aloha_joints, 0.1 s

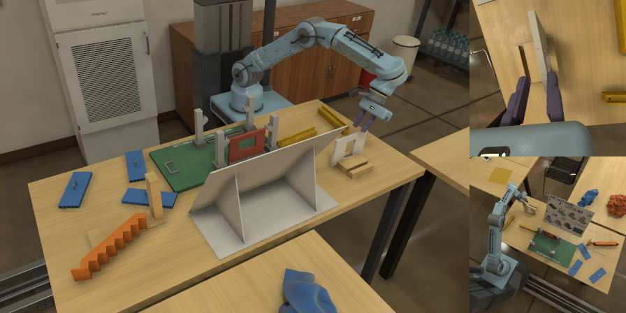R joints -12 45 1 59 -62 102 -104, 682 42 144, 0 -50 -86, -100 1 0, 26. Torso joints 380. Base. Camera 1393 -872 809, -68 42 -60, 51 86 2
[-0.214, 0.787, 0.011, 1.026, -1.077, 1.781, -1.807, 0.36, 0.380, 0.000, 0.000, 0.000]

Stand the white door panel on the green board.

[-0.206, 0.792, 0.017, 1.045, -1.068, 1.748, -1.783, 0.36, 0.380, 0.000, 0.000, 0.000]
